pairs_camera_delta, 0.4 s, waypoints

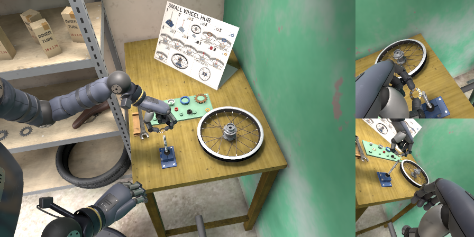R -134 225 727, 22 45 87, 55 -79 27, 45, tips 15 17 124, 21 77 125, 4 77 125, -12 77 122, -27 80 109. L -52 45 933, 12 85 51, -98 17 -5, 9, tips 17 -30 107, 18 -62 108, 6 -45 62, -10 -43 56, -22 -41 51. Base. Camera 897, -6 -63 -77

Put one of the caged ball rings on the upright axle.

R: position x=+0 y=+0 z=+0 grip=+1 thumb thumb_x=+0 thumb_y=+0 thumb_z=+0 index index_x=+0 index_y=+1 index_z=+0 middle middle_x=+0 middle_y=+0 middle_z=+0 ring ring_x=+0 ring_y=+0 ring_z=+0 | L: position x=+7 y=+18 z=+7 rotation rx=+4.8 ry=-2.6 rz=+2.4 grip=-9 thumb thumb_x=+0 thumb_y=-6 thumb_z=-4 index index_x=+2 index_y=+7 index_z=-3 middle middle_x=+0 middle_y=+1 middle_z=+0 ring ring_x=+0 ring_y=+1 ring_z=+0 little little_x=+0 little_y=+0 little_z=+0 | base forward=+0 left=+0 turn_left=+0.0
